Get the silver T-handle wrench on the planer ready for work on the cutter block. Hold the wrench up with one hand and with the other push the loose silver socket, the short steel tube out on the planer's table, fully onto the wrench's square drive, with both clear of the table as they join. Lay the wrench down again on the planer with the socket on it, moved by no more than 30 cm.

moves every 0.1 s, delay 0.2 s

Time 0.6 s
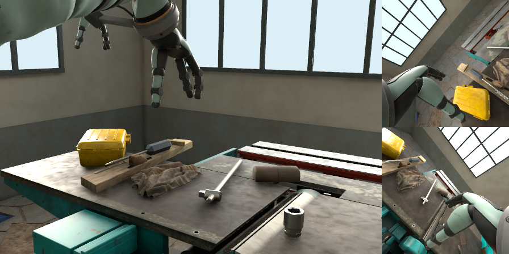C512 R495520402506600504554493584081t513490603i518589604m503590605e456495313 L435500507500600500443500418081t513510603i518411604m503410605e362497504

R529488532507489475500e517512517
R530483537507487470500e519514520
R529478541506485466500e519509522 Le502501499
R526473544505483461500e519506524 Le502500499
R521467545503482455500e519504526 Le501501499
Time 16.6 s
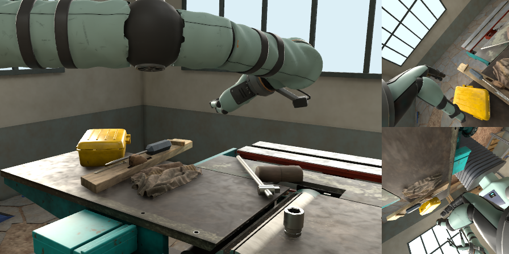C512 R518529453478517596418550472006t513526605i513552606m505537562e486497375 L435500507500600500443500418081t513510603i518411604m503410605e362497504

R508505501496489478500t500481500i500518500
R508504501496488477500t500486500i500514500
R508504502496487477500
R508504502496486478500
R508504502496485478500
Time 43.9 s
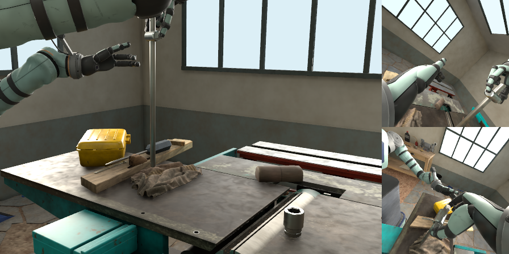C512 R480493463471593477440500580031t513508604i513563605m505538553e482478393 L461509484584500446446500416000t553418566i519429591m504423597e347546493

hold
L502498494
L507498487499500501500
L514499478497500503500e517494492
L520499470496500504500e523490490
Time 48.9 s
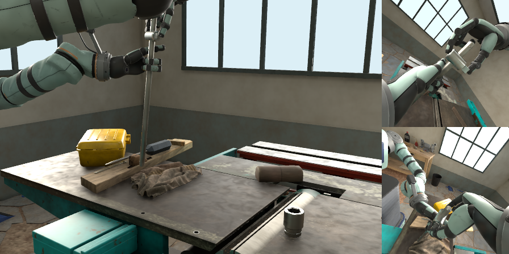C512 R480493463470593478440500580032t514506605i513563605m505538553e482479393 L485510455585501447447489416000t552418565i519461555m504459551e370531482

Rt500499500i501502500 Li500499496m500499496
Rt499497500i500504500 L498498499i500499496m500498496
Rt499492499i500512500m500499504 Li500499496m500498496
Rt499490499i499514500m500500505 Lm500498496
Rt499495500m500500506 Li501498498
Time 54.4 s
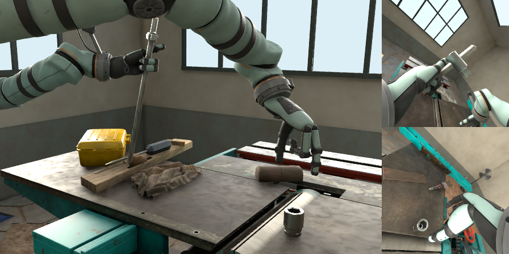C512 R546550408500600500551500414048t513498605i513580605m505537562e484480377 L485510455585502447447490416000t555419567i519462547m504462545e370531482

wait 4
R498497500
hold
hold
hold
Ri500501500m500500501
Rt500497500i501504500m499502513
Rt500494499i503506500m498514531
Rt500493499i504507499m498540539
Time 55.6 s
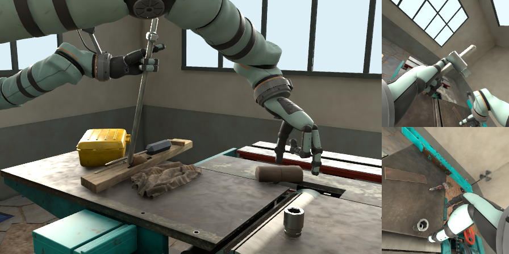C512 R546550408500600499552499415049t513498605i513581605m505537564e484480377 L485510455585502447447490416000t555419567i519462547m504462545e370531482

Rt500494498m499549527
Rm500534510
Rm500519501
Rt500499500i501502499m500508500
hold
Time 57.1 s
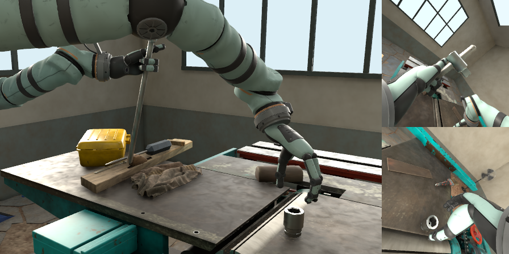C512 R547563409500600500552500415062t513502605i518576606m503576605e485486380 L485510455585502447447490416000t555419567i519462547m504462545e370531482

R498513500t500510500i500493500m500495500
R498511500t500495500i500502500m500500499
R498508499m500501500
R498504499
R498501499
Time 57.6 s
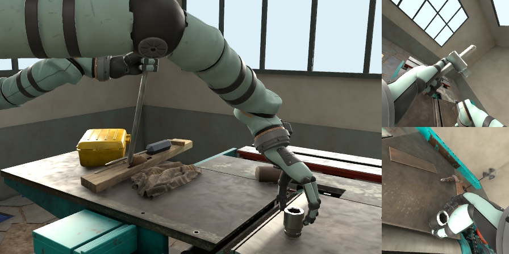C512 R547573409500600500552500415052t513508605i518572606m503573605e486493383 L485510455585502447447490416000t555419567i519462547m504462545e370531482

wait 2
Rt500501500i500499500m500497500
R498499499t500503500i500497500m500495500
R498500499i500496500m500495500
Rt500503500
R499498500t500503500i500497500m500498500
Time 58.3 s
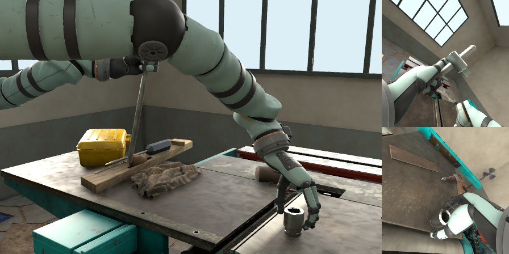C512 R547574409500600500552500415055t513505605i518573606m503572605e486494383 L485510455585502447447490416000t555419567i519462547m504462545e370531482

Ri500496500m500496500
R498498499t500503500i500496500m500495500
Rt500503500i500495500m500495500
Rt500504500i500495500m500495500
Ri500494500m500495500
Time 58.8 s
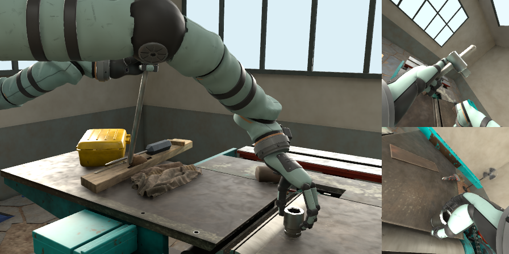C512 R547575409500600500552500415045t513509605i518567606m503566606e486495383 L485510455585502447447490416000t555419567i519462547m504462545e370531482

Rt500504500i500494500m500494500
Rt500505500i500494500m500494500
Rt500505500i500494500m500494500
Rt500503500m500500499
Rt500514497i500491497m500496498
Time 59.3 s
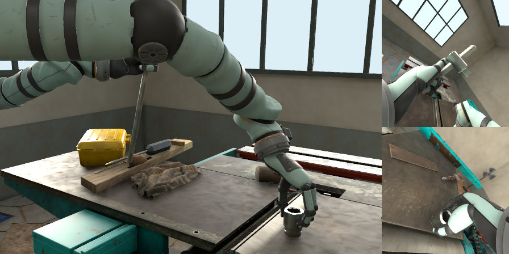C512 R547575409500600500552500415032t513515605i517559606m503558606e486495383 L485510455585502447447490416000t555419567i519462547m504462545e370531482

Rt502527492i499484494m500492497
Rt503531489i499481492m500490496
Rt502525493i499484495m501491497
Rt502524493
Ri500484495
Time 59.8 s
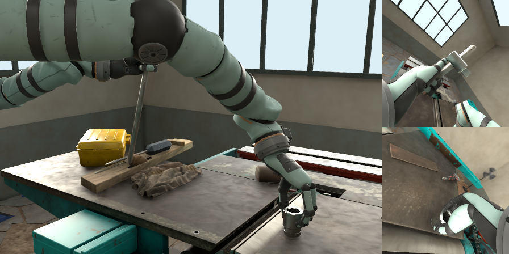C512 R547575409500600500552500415027t513518605i517556605m503557605e486495383 L485510455585502447447490416000t555419567i519462547m504462545e370531482

hold
hold
R498492500 L498497500500499501500e502495501
R498485500 L498497500500497501500e503494501
R497475499501500500500 L499497500501494500500e505495498
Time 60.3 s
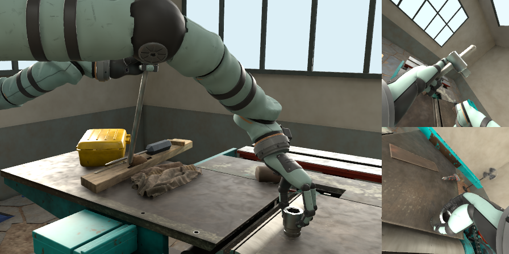C512 R547575409500600500552500415027t513517605i518556605m504557605e486495383 L485510455585502447447490416000t555419567i519462547m504462545e370531482

R496467499502500502500 L499498500501491500500e506495495
R494460500506500506500t503527491i499482494m500490497 L499497500500490500500e507493494
R490456501510500510500t503531489i499480492m500489496 L499497500500491501500e508492494
R486455501514500513500t503533487i499478491m500488495 L499498500501493501500
R484456502517501516500 L499498500501495500500
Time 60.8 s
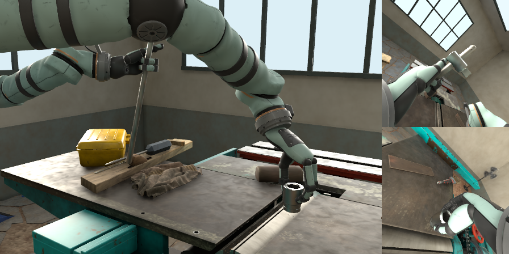C512 R546564409498600503552504415027t513517605i518556605m504557605e485486378 L485510456590502456456490411000t555419567i519462547m504462545e372530481

R482457504518501518500 L499498501500497500500
R480458505518501518500
R478460507519501518500
R476462507519501518500
R474463508519502518500
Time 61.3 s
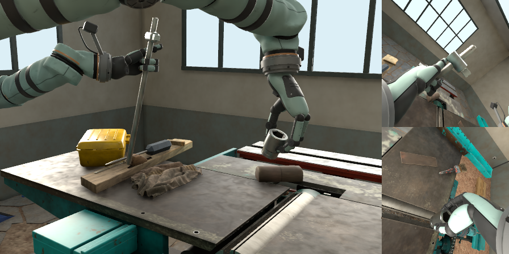C512 R537538412469588535543546422026t513518604i518556605m503557605e483477366 L486510456594502465465490407000t555419567i519462547m504462545e373530479

R473465509519503517500
R471466511520503517500
R469468512521504516500
R466470513520506515500
R464472514520507515500
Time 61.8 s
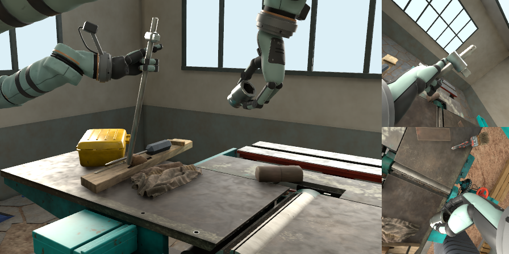C512 R523519418447557563520581445026t513518604i518556605m503557605e480474358 L486510456594501465465490407000t555419567i519462547m504462545e373530479

R462474516521508514500
R461475517521509513500
R461478518519509511500
R463482519516509509500
R470487519511507507500
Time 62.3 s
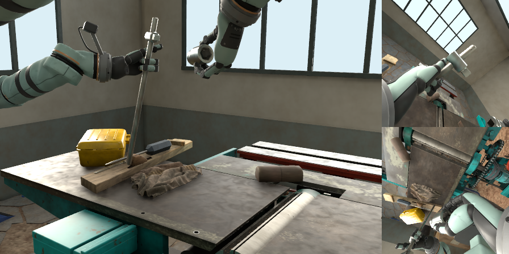C512 R504503428449514585492597479026t513518604i518556605m503557605e474474342 L486510456594501465465490407000t555419567i519462547m504462545e373530479

R478491519507505505500
R485494520
R489497519
R492497514
R493497508
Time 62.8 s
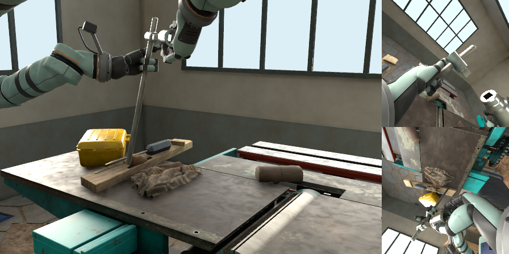C512 R491497438458493591480598498026t513518604i518556605m503557605e471474337 L486510456594501465465490407000t555419567i519462547m504462545e373530479

hold
R497498500
hold
hold
Rt504533487
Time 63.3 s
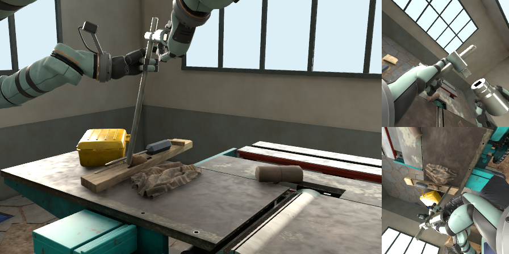C512 R488497443458493591480598498026t513518604i518556605m503557605e472474339 L486510456594501465465490407000t555419567i519462547m504462545e373530479

hold
L498497499
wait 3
R497498501
R496498502
R496498504500500501500
R495499505
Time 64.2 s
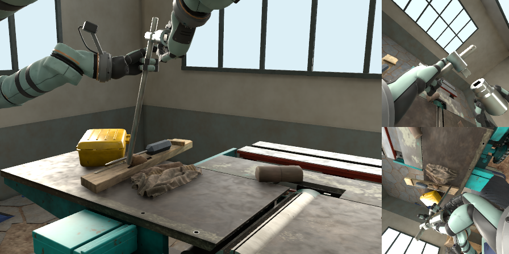C512 R488497443458493591480598498026t513518604i518556605m503557605e472474340 L486510456594502465465490407000t555419567i519462547m504462545e373530479

R495499505500499501500 L498497500
R495498504 Le502495503
R496498504
R496497504
R496497503
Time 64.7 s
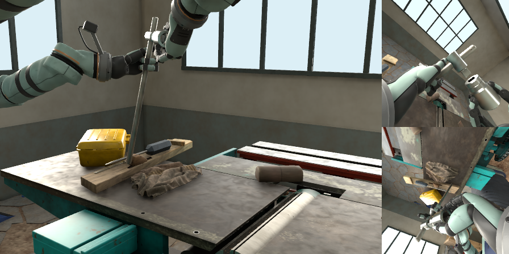C512 R487497446458492590478598498026t513518604i518556605m503557605e473474341 L486510456594502465465490407000t555419567i519462547m504462545e373529479

R495498503
R496497504
R496497504
R496498504
R496498504
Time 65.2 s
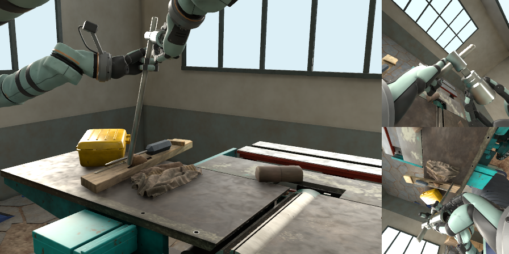C512 R485497448457492590478598498026t513518604i518556605m503557605e474474343 L486510456594501465465490407000t554419567i519462547m504462545e373529480

R496497503 L498497498501500501500
R496497503
hold
hold
hold
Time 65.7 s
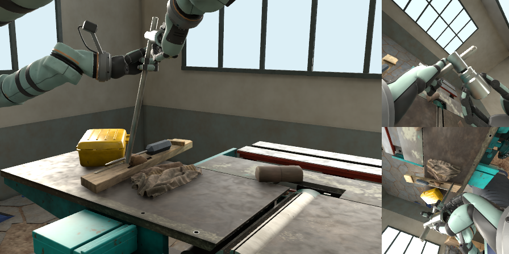C512 R485497450457492590478598498026t513518604i518556605m503557605e475474344 L486510456594502465465489407000t554419567i519462547m504462545e373529480

R496497503497500499500
R494495506495500498500
R494494507494500497500
R494495508494500497500
R493495508494500497500
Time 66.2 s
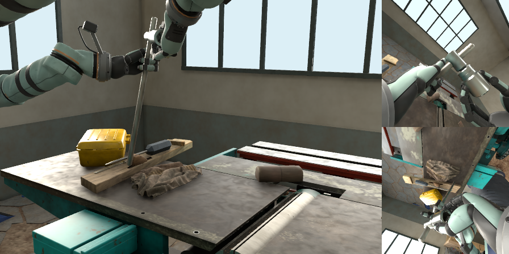C512 R484496451457496590479598494026t513518604i518556605m503557605e475474345 L486510457594502465465489407000t554418566i519462547m504462545e373529480

R493495508494500497500
R493495509494500498500
R492495510495500497500
R492495511495500497500
R491496511494499497500
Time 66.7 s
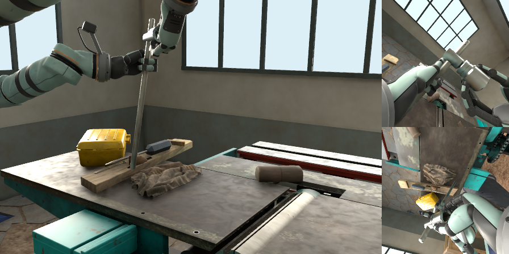C512 R483495454458509590484597483026t513517604i518556605m503556604e477473350 L485510458594500465465488407000t551416564i519461547m504462545e373529480

R491496512494499497500
R491496512495500498500
R492497510497500498500
hold
Li500498498
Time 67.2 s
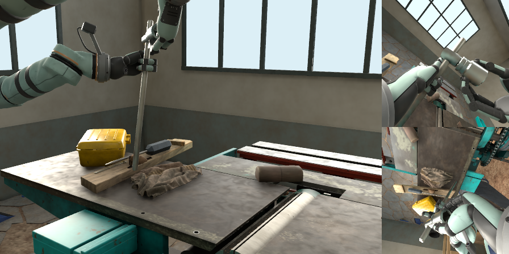C512 R482494457458520589489596473026t514518604i518556605m503556604e478471355 L485510459594499465465487407000t548413561i519461548m504462545e372530481

hold
hold
R494500503504499502500
R496502498508499504500
R498502495509500504500
R499503494509500504500
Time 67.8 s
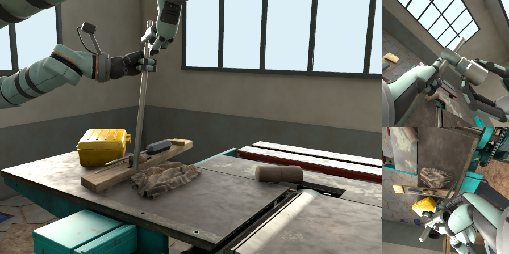C512 R482494457459521589490596472026t514518604i518556605m503557604e478471355 L485510459594499465465487407000t548413561i519461548m504462545e372530481

R500503494509500504500
R500503494509500504500
R500503493509500504500
R501503492508500504500
R501501492505500502500
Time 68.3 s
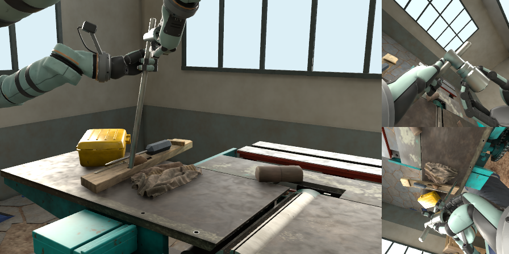C512 R484496453458501591482598490026t514517604i518556605m503556604e476473347 L486510457594500465465489407000t552417565i519461547m504462545e373529480

R501499494
R500498496
R499498498500500500500
hold
hold
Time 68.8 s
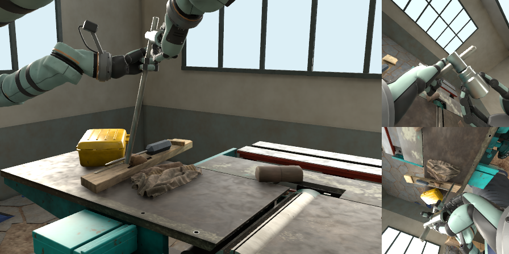C512 R485497450458493590478598498026t514518604i518556605m503557605e474474344 L486510456594502465465490407000t554419567i519461547m504462545e374529479

R499496500500500497500 L498496502500500498500
R498493501499500494500 L499495503499500495500
R497492503498500492500 L500493504498500492500
R497491505498500490500 L501492505498500490500
R497490506498499490500 L501492505499500490500
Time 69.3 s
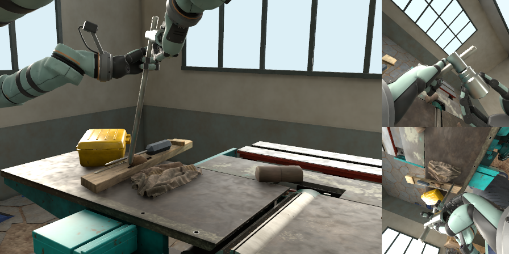C512 R485496450458494590482598497026t514518604i518556605m503557605e474474344 L487509456594499465465491407000t554419567i519461547m504462545e374530479

R497491505499499491500 L501493504499500491500
R498493504499500493500 L500494503499500493500
R498494502499501495500 L499495502499500495500
hold
R497497500500500499500 Li500498497m500498497
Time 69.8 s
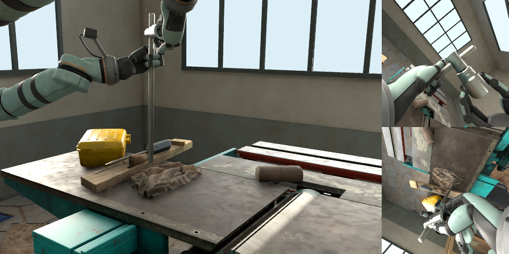C512 R484493453457504590498600494026t514518604i518556605m503557605e475473346 L488506459592482465464494407000t554419567i519462547m504462545e373537471

L498498500i500499502m500500503
Li500497515m500497518
Li500492522m500491525
Li500491519m500490523
Li499492512m500493513
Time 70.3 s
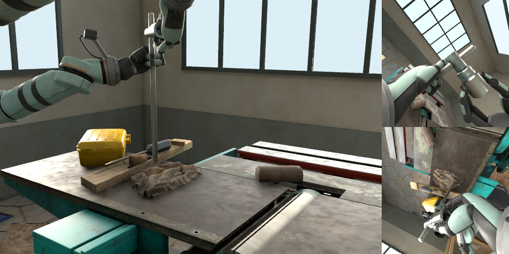C512 R484493454457506590500600494026t514518604i518556605m503557605e475473346 L489505459592480466464494407000t554419567i519462548m504463546e373538470

Li500492508m500496507
R498497499
Li500499500
Li500502497m500499500
Li500503497
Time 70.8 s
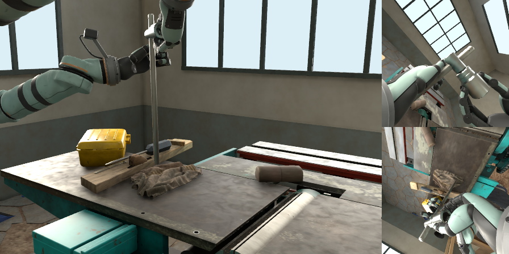C512 R484493454457506590501600494026t514518604i518556605m503557605e475473346 L489505459592480466464494407000t554419567i519451573m504453574e373537470

hold
hold
Li500497505m500497505
Li500489512m500488513
Li500484515m500481516
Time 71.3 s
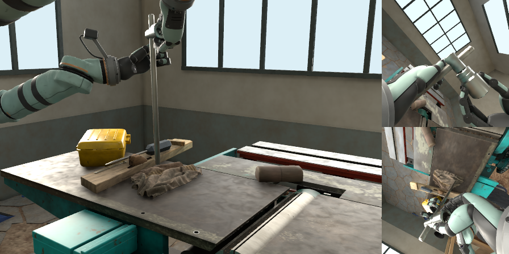C512 R484493454457506590501600494026t514518604i518556605m503557605e475473346 L489505459592480465464494407000t554419567i519453571m504452574e373537470

hold
Li501489506m500488506
Lm500494503
L497498500
L494498502i500499500
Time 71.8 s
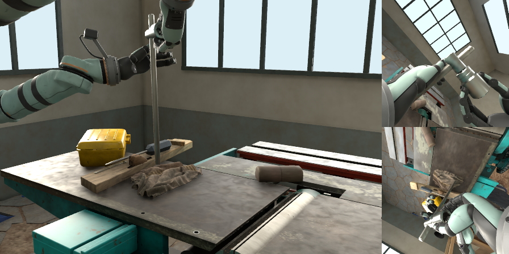C512 R484493454457506590501600494026t514518604i518556605m503557605e475473346 L489505459592480465464494407000t554419567i519436587m504433592e373537470

L489500505
L481502509e488509512
Rt504532487m501487494 L475503513e482510519
L469504516e477511523
R498497500 L465506518e473518518
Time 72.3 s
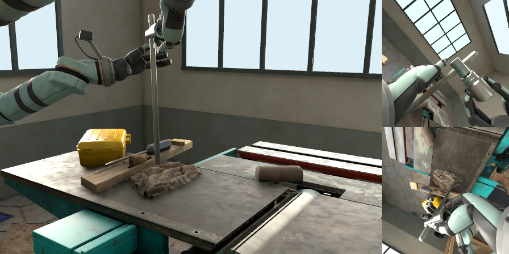C512 R484493454457506590501600494026t514518604i518556605m503557605e475473346 L484506462592480466464494407000t554419567i520433588m504430593e370540473

R498497503499499499500 L461508519e468527507
R499496506498498499500 L456507521500499499500e464531500
R500495512496498498500 L453504522500496499500e463527501
R502495517494497496500 L451502521500493499500e464521502
R505495519492496495500 L450498520500490499500
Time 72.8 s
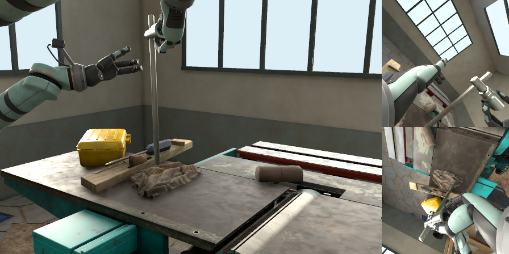C512 R484493455456508589502600492026t514518604i518556605m504557604e476473349 L465511472592480466465494407000t554419567i519432588m504430593e353552480

R507495518491495495500 L450494518500487500500
R510496513491495495500 L449493517500485500500e475518489
R513498507491495494500 L450492517500485499500e476515489
R516500501491495494500 L451492516501485499500e479513487
R518502496492496494500 L455492514500486499500e482511487
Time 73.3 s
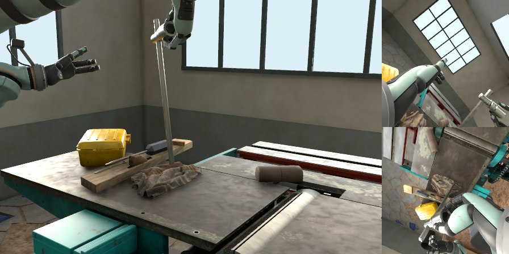C512 R488492464450524583510597478026t515518604i518556605m504557604e481471365 L441510483597481483481494402000t554419567i519432588m504430593e336563477

R520504491493496494500 L466494511500489499500e487508491
R521506488493496495500 L478496507500493499500
R522507486493497495500 L489497504
R521508484494497495500
R520509484494498495500 L498498500500499500500
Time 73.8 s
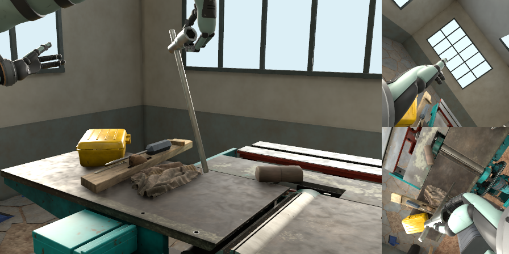C512 R500496461446543572524590464026t515518604i518557605m504557604e481469374 L418508491598480507506494400000t554419567i519432588m504430593e327569472

R520509484494498495500
R519509483494498495500t502532488e499498506
R518510483494499495500
R518510484494499494500
R517512484494499494500
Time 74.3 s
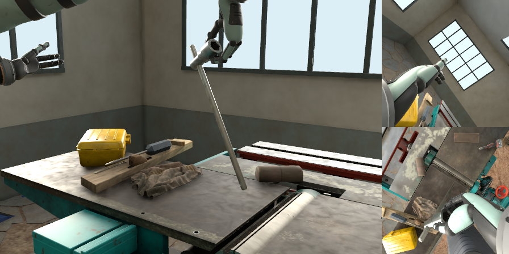C512 R512503453447556564533583455026t515518604i518557605m504557604e481469376 L418508492598480508507494400000t554419567i519432588m504430593e327569471

R515513484494499495500
R514513484494499495500
R511513487494499495500
R507512490494500495500
R504509494496500496500
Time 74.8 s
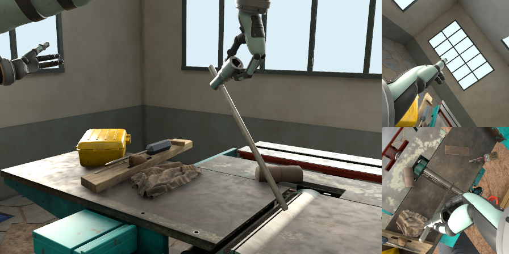C512 R522511445451566557541575448026t514518604i518557605m504557605e482470377 L418507492598480508507494400000t554419567i519432588m504430593e327569471

R501505496497500497500
hold
hold
hold
hold
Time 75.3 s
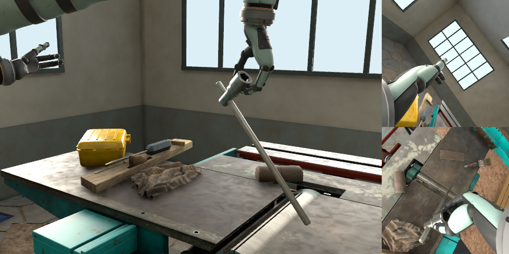C512 R526518441455573551546568443026t514518604i518557605m504557605e482472377 L418507492598480508507494400000t554419567i519432588m504430593e327569471

hold
L498499499
hold
R498497499
hold
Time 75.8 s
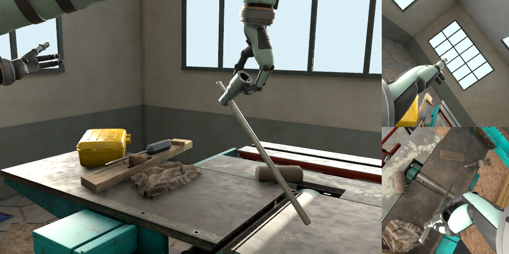C512 R526517441455573551546568443026t514518604i518557605m504557605e482472377 L418508492598480508507494400000t554419567i519432588m504430593e327569471

hold
R497500500498500498500
R496504502497500497500
R494510505495500496500
R491516506493500495500 L498499500
R491518507493500494500
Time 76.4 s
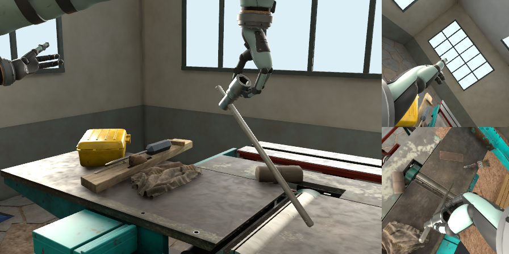C512 R525520442457576549548565441026t514518604i518557605m504557605e482472377 L418508492598480508507494400000t554419567i519432588m504430593e327569471

R491518507494500494500
R491519507494500494500
R491519508494500494500
R490518509494501493500
R489518510494501492500 L498498500
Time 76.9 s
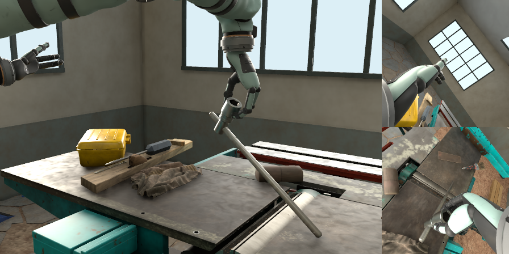C512 R521533446466586539554552433026t514518604i518557605m504557605e483474380 L418508492598480508507494400000t554419567i519432588m504430593e327569471

R488518510495502491500
R488516509497504490500
R489515508498504489500t504532488m500486494
R490514507499504489500
R490514506500504489500
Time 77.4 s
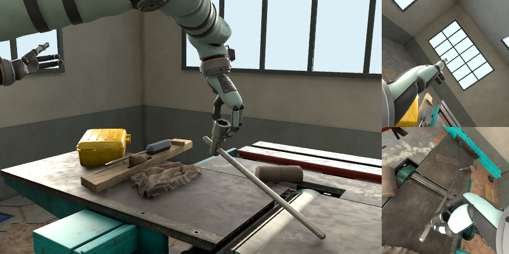C512 R517544451483593532558536427026t514518604i518556605m504557604e483477386 L418508492598480508507494400000t554419567i519432588m504430593e327569471

R490515506500504488500
R491515506499504488500
R492516506499503489500
R492516505499503490500
R492515504498502490500
